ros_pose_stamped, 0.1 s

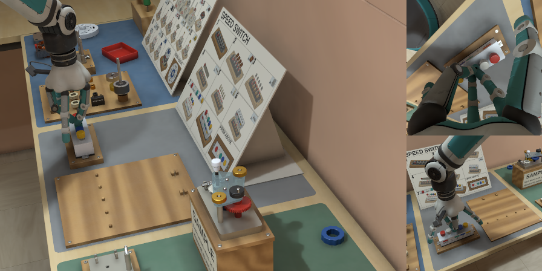R 505 433 886, 1 0 -100, 100 -8 1, 0, tips 0 -7 144, 99 -32 140, 5 5 148, -7 2 148, -99 -32 140. Camera 335 -1027 1642, 28 82 -50, 93 -35 -6
pose: {position: {x: 0.5046, y: 0.4332, z: 0.8859}, orientation: {x: 0.736, y: 0.677, z: 0.004, w: 0.003}}
gripper: {position: 0.0000}
thumb: {thumb_x: 0.0000, thumb_y: -0.0069, thumb_z: 0.1440}
index: {index_x: 0.0985, index_y: -0.0320, index_z: 0.1398}
middle: {middle_x: 0.0051, middle_y: 0.0055, middle_z: 0.1478}
ring: {ring_x: -0.0074, ring_y: 0.0020, ring_z: 0.1480}
little: {little_x: -0.0989, little_y: -0.0321, little_z: 0.1399}

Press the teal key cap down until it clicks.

pose: {position: {x: 0.5022, y: 0.4331, z: 0.8734}, orientation: {x: 0.736, y: 0.677, z: 0.001, w: 0.001}}
thumb: {thumb_x: 0.0000, thumb_y: -0.0060, thumb_z: 0.1435}
index: {index_x: 0.1008, index_y: -0.0331, index_z: 0.1387}
middle: {middle_x: 0.0019, middle_y: 0.0043, middle_z: 0.1462}
ring: {ring_x: -0.0030, ring_y: 0.0049, ring_z: 0.1482}
little: {little_x: -0.1007, little_y: -0.0327, little_z: 0.1392}
